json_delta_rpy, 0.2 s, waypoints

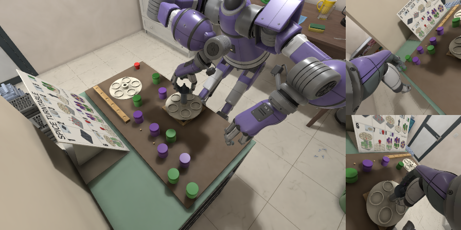R 454 60 143, 0 1 -100, 48 -88 -1, 41, tips 16 18 124, 24 74 125, 6 74 125, -11 43 55. L 526 360 204, 0 0 -100, -92 38 0, 49, tips 15 -14 124, 24 -79 125, 6 -79 125, -10 -40 66. Base. Camera 845 431 652, -41 -47 -79, -73 68 -3

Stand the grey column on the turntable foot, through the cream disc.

{"right": {"position": {"x": 0.0, "y": 0.0, "z": -1.0}, "rotation": {"roll": 0.0, "pitch": 0.0, "yaw": 1.0}, "grip": 0.42, "thumb": {"thumb_x": 0.0, "thumb_y": -1.0, "thumb_z": 0.0}, "index": {"index_x": 0.0, "index_y": 1.0, "index_z": 0.0}, "middle": {"middle_x": 0.0, "middle_y": 1.0, "middle_z": 0.0}, "ring": {"ring_x": 0.5, "ring_y": -0.5, "ring_z": 0.4}}, "left": {"position": {"x": 0.0, "y": 0.1, "z": 0.2}, "grip": 0.51, "thumb": {"thumb_x": 0.1, "thumb_y": 0.1, "thumb_z": 0.0}, "index": {"index_x": 0.0, "index_y": -0.1, "index_z": 0.0}, "middle": {"middle_x": 0.0, "middle_y": -0.1, "middle_z": 0.0}, "ring": {"ring_x": 0.2, "ring_y": -0.3, "ring_z": -0.4}}, "base": {"forward": -0.2, "left": 0.2, "turn_left": 0.0}}
